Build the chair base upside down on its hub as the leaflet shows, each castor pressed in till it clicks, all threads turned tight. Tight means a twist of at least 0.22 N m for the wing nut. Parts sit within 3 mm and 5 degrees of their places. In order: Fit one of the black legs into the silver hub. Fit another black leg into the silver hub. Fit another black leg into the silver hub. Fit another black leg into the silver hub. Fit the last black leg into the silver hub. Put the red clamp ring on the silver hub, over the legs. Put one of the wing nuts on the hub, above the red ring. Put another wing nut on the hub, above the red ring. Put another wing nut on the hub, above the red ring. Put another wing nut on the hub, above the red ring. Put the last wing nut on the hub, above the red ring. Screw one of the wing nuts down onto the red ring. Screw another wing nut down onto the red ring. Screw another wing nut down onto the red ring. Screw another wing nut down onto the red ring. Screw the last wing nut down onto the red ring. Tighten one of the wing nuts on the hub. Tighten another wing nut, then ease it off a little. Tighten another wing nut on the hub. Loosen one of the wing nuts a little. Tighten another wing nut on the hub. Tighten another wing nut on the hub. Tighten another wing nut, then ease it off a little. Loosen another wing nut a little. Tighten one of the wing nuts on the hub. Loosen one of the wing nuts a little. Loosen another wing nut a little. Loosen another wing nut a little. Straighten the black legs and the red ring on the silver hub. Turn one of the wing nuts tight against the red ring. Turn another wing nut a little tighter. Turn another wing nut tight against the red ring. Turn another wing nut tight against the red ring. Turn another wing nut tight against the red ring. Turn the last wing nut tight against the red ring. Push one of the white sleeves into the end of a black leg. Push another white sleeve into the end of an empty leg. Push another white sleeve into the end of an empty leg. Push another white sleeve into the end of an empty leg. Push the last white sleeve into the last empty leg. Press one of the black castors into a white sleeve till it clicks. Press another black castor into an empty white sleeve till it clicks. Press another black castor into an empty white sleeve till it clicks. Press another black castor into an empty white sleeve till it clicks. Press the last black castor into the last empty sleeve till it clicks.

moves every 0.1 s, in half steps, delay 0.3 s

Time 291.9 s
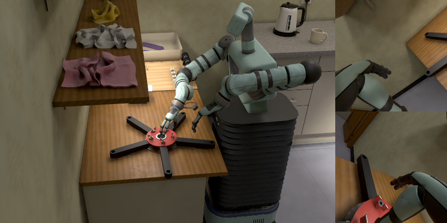C533 R504760602485597483439477424081t513489603i520589604m505589605e526735701 L540709539500600500596500529080t513510603i518411604m503410605e635655552

R502524503e504504502
R501512502e503504501
Re502502499
hold
hold
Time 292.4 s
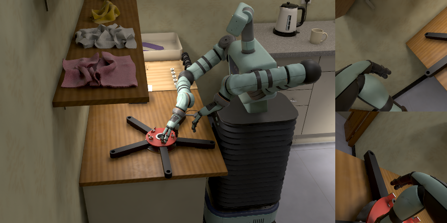C533 R505769600486598483439478424081t513489603i520589604m505589605e529738699 L540709539500600500596500529080t513510603i518411604m503410605e635655552

R493496490
R483496478
R471496483
R464496498
R465496517t499502501
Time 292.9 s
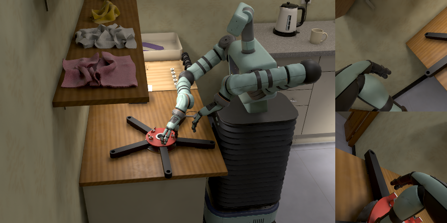C533 R505770598486598483439478424081t513489603i520589604m505589605e529738698 L540709539500600500596500529080t513510603i518411604m503410605e635655552

R474496533t497503501
R489496541
R506498544t493501500
R523498537t494498499
R536496524e500512522
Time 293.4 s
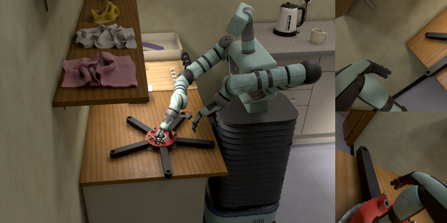C533 R497770599486598483438478424081t518490604i520589604m505589605e527735698 L540709539500600500596500529080t513510603i518411604m503410605e635655552

R544496504t498495498e504508502
R541498486t501495498
R530498472t503495499
R516498463t504496499
R496498462t504498500
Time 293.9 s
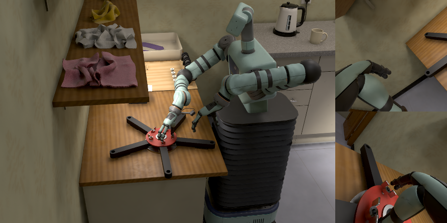C533 R503770606485597483439478424081t508492604i520589604m505589605e527739706 L540709539500600500596500529080t513510603i518411604m503410605e635655552

R480496468t505500501
R468496481
R462498497t504504502
R464498518t502505502
R471498532t499506502
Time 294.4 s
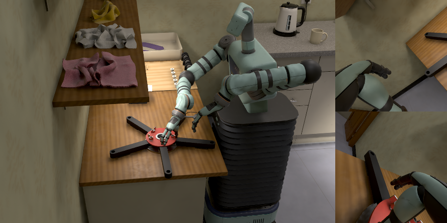C533 R504770597486598484439478424081t511484601i520589604m505589605e529737696 L540709539500600500596500529080t513510603i518411604m503410605e635655552

R487498541t496505502
R502498545t492503501e489508541
R522496539t492499499e494510538
R536496528t493496498
R542496508t496494498
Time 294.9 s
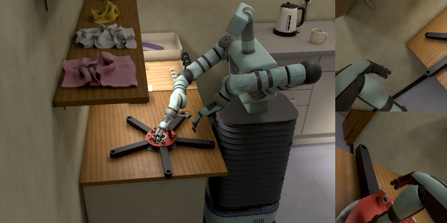C533 R496770601486598483438478424081t519493604i520589604m505589605e527736700 L540709539500600500596500529080t513510603i518411604m503410605e635655552

R543498488t499493498
R532498473t501494498
R518498463t503496498
R498498462t505498499
R482498466t504500500
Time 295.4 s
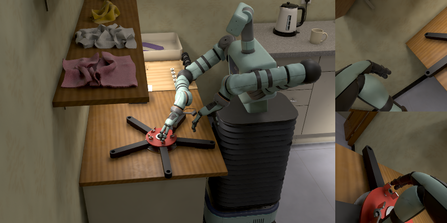C533 R504770605485597483439478424081t508491603i520590604m505589605e528739704 L540709539500600500596500529080t513510603i518411604m503410605e635655552

R469496480t503502501
R461496496t504505502
R463496513t503507502
R470496530t499508502
R484498540t496507502e486500536
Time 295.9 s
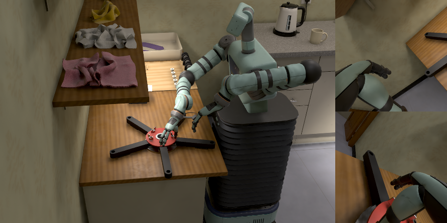C533 R502770596486598484439478424081t512484600i520589604m505589605e529736696 L540709539500600500596500529080t513510603i518411604m503410605e635655552

R500498546t493505501
R518496541t492501500
R533498531t493498499
R542500512t497496498
R543498492t499495498
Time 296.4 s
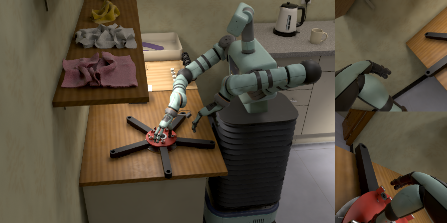C533 R497770603486598483438478424081t517496604i520589604m505589605e526736702 L540709539500600500596500529080t513510603i518411604m503410605e635655552

R535498473t500495498
R521498464t500497499
R500498461t502500500
R483496465t502503501
R471496479t503504501
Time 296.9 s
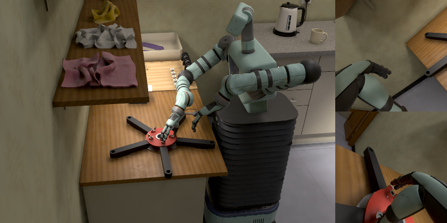C533 R506770604486598483439478424081t508493602i520590604m505590605e528739703 L540709539500600500596500529080t513510603i518411604m503410605e635655552

R461496493t501504501
R462496512t501503501
R469496529t498503501e484492523
R484496540t497502500e486500536
R500496546t497501500e492508542
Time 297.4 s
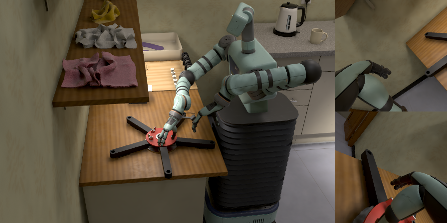C533 R500770596486598484439478424081t512492602i520589604m505589605e529735695 L540709539500600500596500529080t513510603i518411604m503410605e635655552

R520498540t501499499e496514537
R535498530t497498499
R541498511t498497499
R542498493t499497499
R535498476
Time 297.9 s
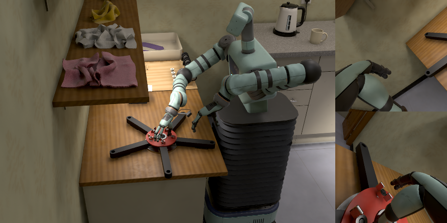C533 R498770605485597483439478424080t512497603i520589604m505589605e526736704 L540709539500600500596500529080t513510603i518411604m503410605e635655552

R524498464t504498500
R504498461t502499501
R487496463t504500501
R473496478t502503501
R464496493t503504501
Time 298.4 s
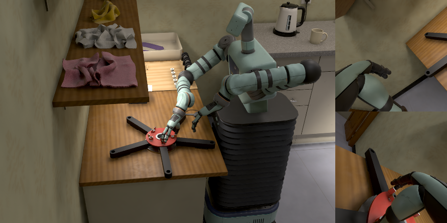C533 R506770602486598483439478424081t508494602i520589604m505589605e529739701 L540709539500600500596500529080t513510603i518411604m503410605e635655552

R476496500t502504501
Rt497504501
Rt496504501
Rt495504501
R499496503
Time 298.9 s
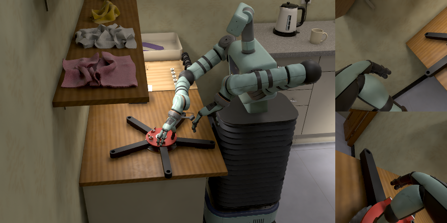C533 R500770596486598484439478424081t514490602i520589604m505589605e529735695 L540709539500600500596500529080t513510603i518411604m503410605e635655552

R499484503t495504500
R499470503t496504500
R498454504e487476499
R497444502e485470496
R490458492t498498501e493472486
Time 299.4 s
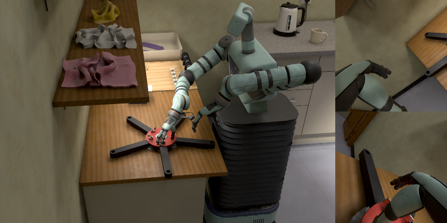C533 R500769596486598483438478424081t515491602i520589604m505589605e529735695 L540709539500600500596500529080t513510603i518411604m503410605e635655552

R480478482t501496501
R476492480t501496501
R475504481498500501500t499498500
R484524487t501499500e501488484
R495542496e502494492
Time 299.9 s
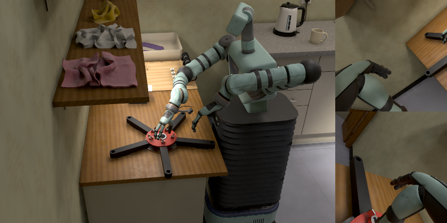C533 R497759594486598483439478424081t511492603i520589604m505589605e526728692 L540709539500600500596500529080t513510603i518411604m503410605e635655552

R499542503e505506497
R502530503e505502497
R502516503e502498496
hold
hold
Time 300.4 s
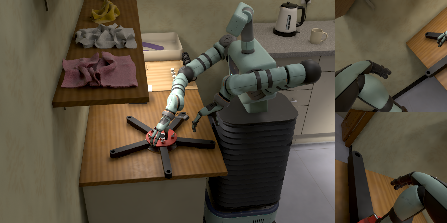C533 R493767590486597483439477424081t513490603i520589604m505589605e527727689 L540709539500600500596500529080t513510603i518411604m503410605e635655552

hold
R500496486e504484478
R497496471e511468459
R484496472e514464454
R469496480e517464457
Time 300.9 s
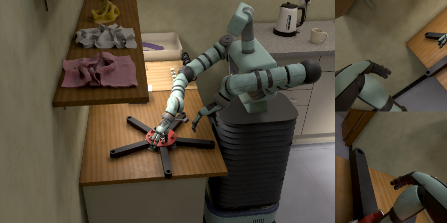C533 R493770590486597483439477424081t513489603i520589604m505589605e527726689 L540709539500600500596500529080t513510603i518411604m503410605e635655552

R463496499e506472474
R464496518t499503501e493480497
R475496534t497504501e478484525
R488496547e469492543
R507496546t495501500e471500549
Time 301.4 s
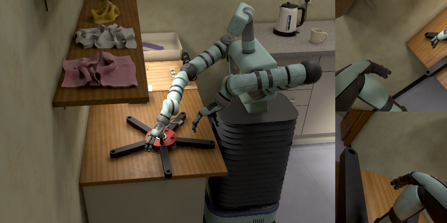C533 R486770585486597483439478424081t515487603i520589604m505589605e530718679 L540709539500600500596500529080t513510603i518411604m503410605e635655552

R526496538t495498499e476502546
R540498523e484498530
R545498506t498496499e495496511
R540496487t501496499
R531496471t503496499
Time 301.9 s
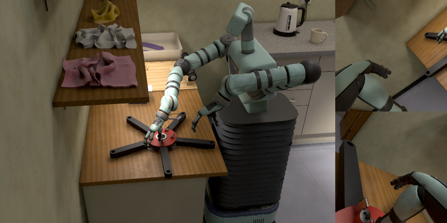C533 R486770594485597483438477425081t511493604i520589604m505589605e523716690 L540709539500600500596500529080t513510603i518411604m503410605e635655552

R516498463t504497499
R497498461t505498500e527488447
R479498469t505500500e527480447
R465496480t505502501
R461494500t503504502
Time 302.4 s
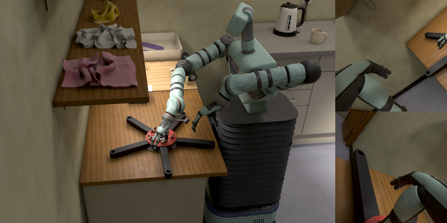C533 R493770588486598483439478424081t509487602i520589604m505589605e524715686 L540709539500600500596500529080t513510603i518411604m503410605e635655552

R462496519t501505502
R473496535t498506502
R489496544t495506502
R506498544t493503500
R524498539t493500499
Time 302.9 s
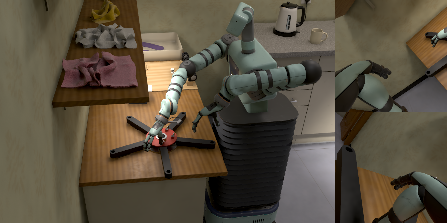C533 R485770585486598483439478424081t519486602i520589604m505589605e528713679 L540709539500600500596500529080t513510603i518411604m503410605e635655552

R539496524t495497498e484496530
R545496506t497495498
R540498487
R531498471t501497499
R513496462t503499500
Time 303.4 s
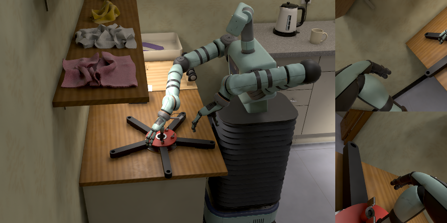C533 R489769595485597482439477424081t510494604i520589604m505589605e521712691 L539709539500600500596500529080t513510603i518411604m503410605e635655552

R496496462t505501501
R479496469t506503501
R465496480t506505502
R461496500t503507502
R464496518
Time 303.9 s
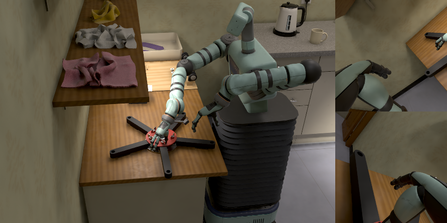C533 R492770586486598483439478424081t511488602i520589604m505589605e526713683 L540709539500600500596500529080t513510603i518411604m503410605e635655552

R473496535
R490496546t497502500
R509496545t496500499e468492549
R526498538t495498499e473492543
R537498523t495498499
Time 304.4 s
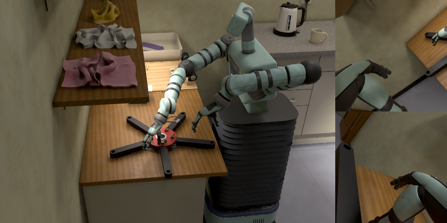C533 R483770588486597483438477424081t517495604i520589604m505589605e527713681 L540709539500600500596500529080t513510603i518411604m503410605e635655552

R543498507t497497499
R540498487
R531498471
R516496463t503498500
R499496460t506499501
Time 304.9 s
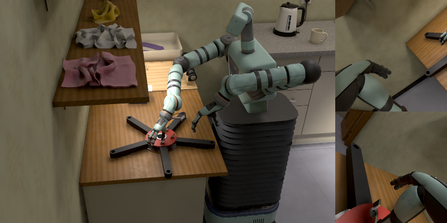C533 R491770594485597483439477424080t510497603i520589604m505589605e521712691 L539709539500600500596500529080t513510603i518411604m503410605e635655552

R479496466t507501501
R465496480t506503501
R461494500
R462494519
R473496535t498503501
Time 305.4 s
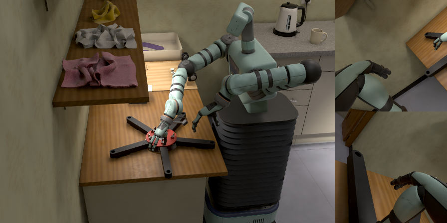C533 R490770585486598483439478424081t514490603i520589604m505589605e527713681 L540709539500600500596500529080t513510603i518411604m503410605e635655552

R489498544t496502500e472492541
R509498545t494500500
R526496538t494499499
R539496522t495498499
R545496506
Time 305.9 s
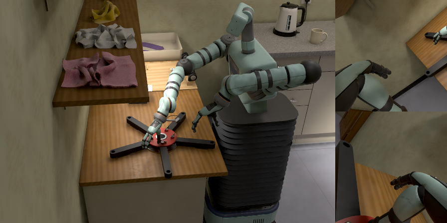C533 R483770591485597483438477425081t517496604i520589604m505589605e525713684 L540709539500600500596500529080t513510603i518411604m503410605e635655552

R540498487
R531498471t502498500
R514496461t504498500
R496496459t506499500
R480496470t507501501
